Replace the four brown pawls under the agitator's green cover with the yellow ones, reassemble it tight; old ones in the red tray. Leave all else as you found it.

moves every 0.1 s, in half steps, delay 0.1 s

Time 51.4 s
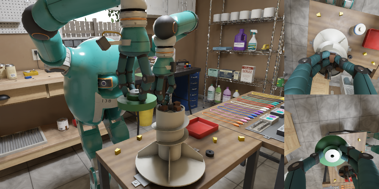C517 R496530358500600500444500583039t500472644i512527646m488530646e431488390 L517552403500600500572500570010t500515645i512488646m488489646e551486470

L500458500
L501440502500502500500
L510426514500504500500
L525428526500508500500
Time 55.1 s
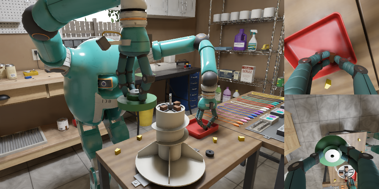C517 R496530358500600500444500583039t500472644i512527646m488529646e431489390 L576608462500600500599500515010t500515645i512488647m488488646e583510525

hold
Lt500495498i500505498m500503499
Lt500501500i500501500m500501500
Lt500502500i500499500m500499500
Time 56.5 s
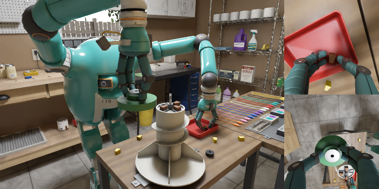C517 R496530358500600500444500583039t500472644i512527646m488529646e431489390 L577609462500600500599500515026t500522646i512479647m488479647e583510525

L500478500
L509464494500490500500m500499500e497484503
L524458481500472500500e497482497
L551466466500446500500e499492480
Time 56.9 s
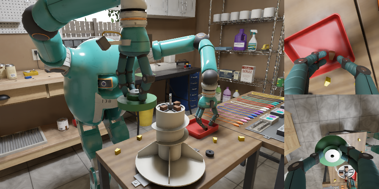C517 R496530358500600500444500583039t500472644i512527646m488529646e431488390 L577604462500600500598500518026t500522646i512479647m488479647e583508527

L578486449500416500500e500502459
L593500438500398500500
L598502433500394500500
L595500436499398498500
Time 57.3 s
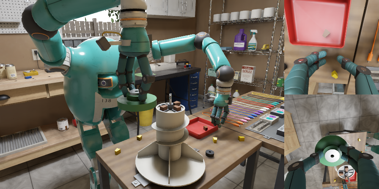C517 R496531358500600500444500583039t500472644i512527646m488529646e431488390 L593600451500600500572500569027t500522646i512479647m488478647e583508518

L590500441499404498500
L574500452499420498500
L550500468499446498500
L530500482499470498500
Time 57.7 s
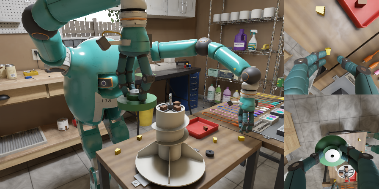C517 R496531358500600500444500583039t500472644i512527646m488529646e431488390 L613600438499600500505500600027t500522646i512479647m488478647e580517499

L516498492499484498500
L509498496499492498500
hold
hold
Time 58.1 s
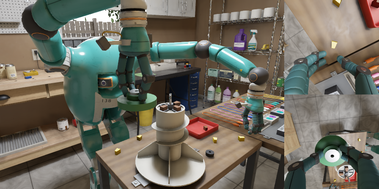C517 R496530358500600500444500583039t500472644i512527646m488529646e431488390 L616600436500600500493500600027t500522646i512479647m488478647e579518497

hold
L500500500
L496502501m500501500
L480508503500502500500
L464516505500506500500
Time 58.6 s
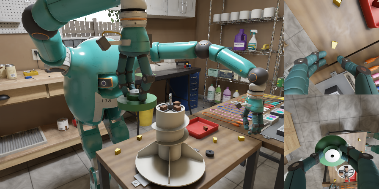C517 R496530358500600500444500583039t500472644i512527646m488529646e431488390 L615600436500600500494500600026t500522646i512479647m488479647e579518497

L464524505
L476528504500502500500
L488532503
L496530499t500495500i500505500m500505500
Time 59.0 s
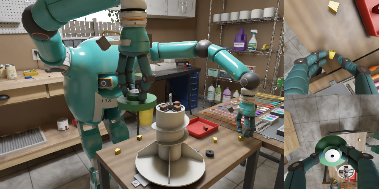C517 R496530358500600500444500583039t500472644i512527646m488529646e431488390 L609607437500600500496500600026t500522646i512479647m488479647e580518500

L500518500i500506500m500506500
L500506500t500494500m500506500
L500500500t500494500i500506500m500506500
Lt500495500i500506500m500506500
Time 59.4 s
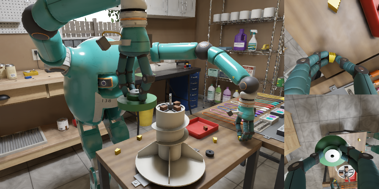C517 R496530358500600500444500583039t500472644i512527646m488529646e431488390 L608609437500600500496500600014t500516646i512485647m488485647e580519499

Lt500494500i500506500m500506500
Lt500497499i500503499m500502499
Lt500494497i500504498m500504498
L500498500t500491496i500507497m500506497
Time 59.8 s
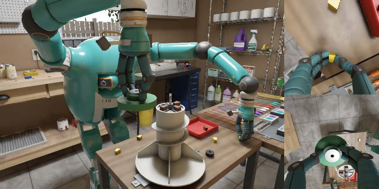C517 R496530358500600500444500583039t500472644i512527646m488529646e431488390 L608609437500600500496500600012t500515647i512486648m488487648e580519499

L500490500i500507497e499488498
L500478500t500491497i500508497m500507498
L496458499500502500500
L486438495500504500500
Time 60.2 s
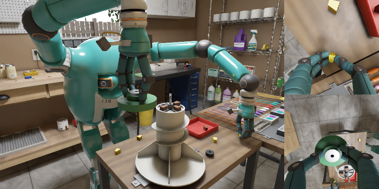C517 R496531358500600500444500583039t500472644i512527646m488529646e431489390 L608606437500600500497500600010t500514646i512486647m488488647e580517499

L457430484500512500500
R500500500 L429428473500518500500
L415428468500522500500
L413430469501522502500
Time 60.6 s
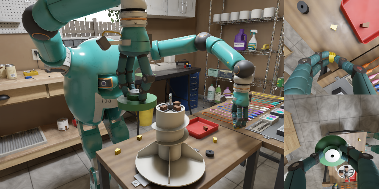C517 R496530358500600500444500583039t500472644i512527646m488529646e431488390 L597590433501600500507500600010t500514646i512486647m488488647e579508502

L413432469501522502500
L413432467501524502500
L413432467502524499500e479460475
L413430467502524499500e476460471
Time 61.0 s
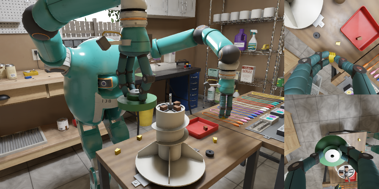C517 R496530358500600500444500583039t500472644i512527646m488529646e431488390 L575573425501600500527500596010t500514646i512486647m488488647e575497498

L413430467501522502500e475466469
L413434467501522502500e473468468
Rt500526491i500478492 L413432467500524500500e468466465
L413430467500524500500
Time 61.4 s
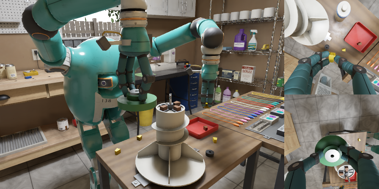C517 R496530358500600500444500583039t500472644i512527646m488529646e431488390 L558559418500600500541500591010t500514646i512486647m488488647e571492493

L415432468501522502500
L415428466501522502500
L413430467500522500500
Ri500479493m500476492 L413434467500524500500
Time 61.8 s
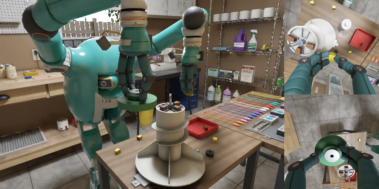C517 R496530358500600500444500583039t500471644i512526645m488529646e431488390 L539544411500600500556500583010t500514646i512486647m488488647e563485484

L408446466500524500500
Ri500480493 L410468465498524501500
L436518475500516500500
L465562486500508500500
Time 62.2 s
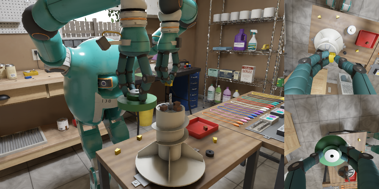C517 R496530358500600500444500583039t500471644i512526645m488529646e431488390 L520535404500600500570500571010t500514646i512486647m488488647e551480474

L489564497
L500542500
L500522500
L500512500
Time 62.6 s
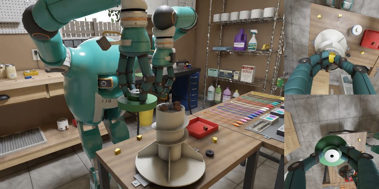C517 R496530358500600500444500583039t500471644i512526645m488529646e431488390 L517546403501600500572499570010t500514646i512486647m488488647e550484471

hold
hold
hold
L500508500500508500500
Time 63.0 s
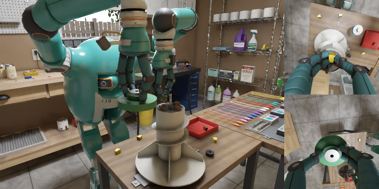C517 R496530358500600500444500583039t500471644i512526645m488529646e431488390 L517547403500600500571500570010t500514646i512486647m488488647e551485470

L498516501500514500500
L500516500
L501512498
L503508497
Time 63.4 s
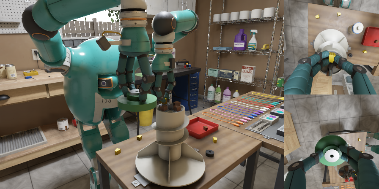C517 R496530358500600500444500583039t500471644i512526645m488529646e431488390 L517550403500600500576500565010t500514646i512486647m488488647e551487470

L501506498
L501506498
L501506498
L500506500
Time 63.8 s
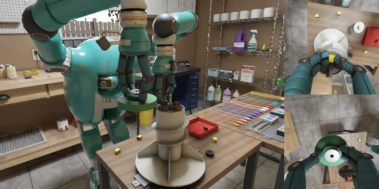C517 R496530358500600500444500583039t500471644i512526645m488529646e431488390 L517552403500600500576500565010t500514646i512486647m488488647e551487470

hold
L500502500
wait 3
L500502500
Lt500493497i500506498m500505498
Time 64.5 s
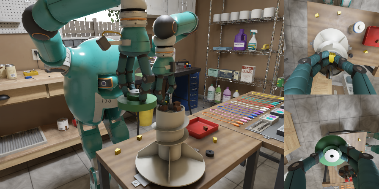C517 R496530358500600500444500583039t500471644i512526645m488529646e431488390 L517552403500600500576500565010t500514646i512486647m488488647e551488469

L501502502t500498499i500502499m500502499
Lt500501500i500499500m500499500
L500500500t500502500i500498500m500498500
Lt500503500i500497500m500496500
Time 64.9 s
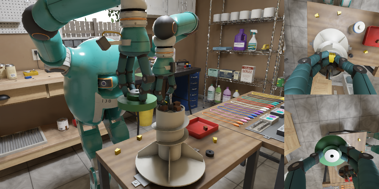C517 R496530358500600500444500583039t500471644i512526645m488529646e431488390 L518553403500600500576500565013t500516646i512485647m488487647e551488470

Lt500504500i500496500m500495500
Lt500506500i500494500m500492500
Li500495499m500494499
Lt500503499i500497499
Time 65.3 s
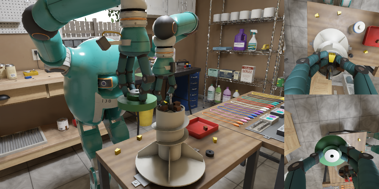C517 R496530358500600500444500583039t500471644i512526645m488529646e431488390 L517553403500600500576500565021t500520646i512482647m488482647e551488469

hold
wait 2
L500498500
L500488500
L500478500500504500500e495486505
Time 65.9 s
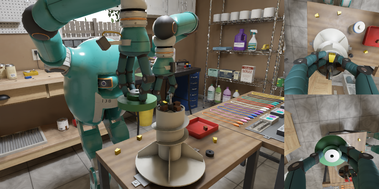C517 R496530358500600500444500583039t500471644i512526645m488529646e431488390 L517553403500600500576500565027t500523645i512479646m488479646e551488470

L506472498500524500500e498488507
L512474499501548502500e505500505
L518486499501574502500e511510503
L522496498500592500500e514514505
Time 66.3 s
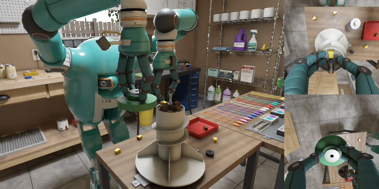C517 R496530358500600500444500583039t500471644i512526645m488529646e431488390 L519547403500600500587500550027t500523645i512479646m488479646e551486470

L522500496500598500500
L522500496500598500500
L522500496500598500500
L522500496498592501500
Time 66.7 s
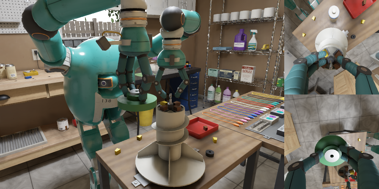C517 R496530358500600500444500583039t500471644i512526645m488529646e431488390 L523547402500600500598500481027t500523645i512479646m488479646e554490471

L516500498498570501500
L510500499500548500500
L506498500500528500500
L504500499500516500500
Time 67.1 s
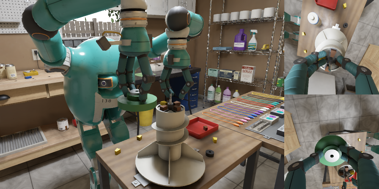C517 R496530358500600500444500583039t500471644i512526645m488529646e431488390 L527547401500600500573500431027t500523645i512479646m488479646e556493471

hold
hold
hold
L502512501
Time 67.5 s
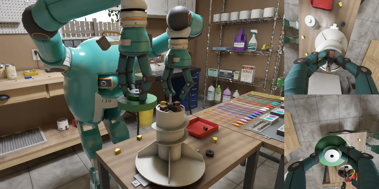C517 R496530358500600500444500583039t500471644i512526645m488529646e431488390 L528547401500600500569500428027t500523645i512479646m488479646e556493471

L504526501
L502530501
L500524500t500496500i500504500m500504500
L500514500i500505500
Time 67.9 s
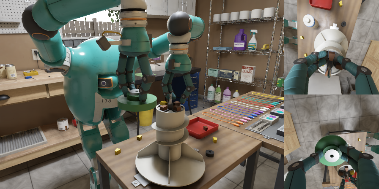C517 R496531358500600500444500583039t500471644i512526645m488529646e431488390 L528552401500600500569500428027t500523645i512479646m488479646e557496471

Lt500496500m500504500
Lt500496500i500505500m500504500
Lt500496500i500505500m500504500
Lt500496500i500505500m500504500
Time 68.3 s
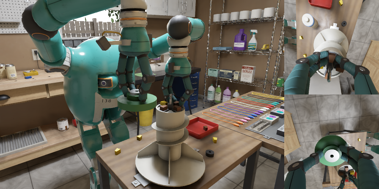C517 R496530358500600500444500583039t500471644i512526645m488529646e431488390 L528553401500600500570500428018t500518645i512483646m488483646e558496471

Lt500496500i500505500m500504500
Lt500501500i500499500m500504500
Li500499500m500502500
Lt500495498i500504498m500502499
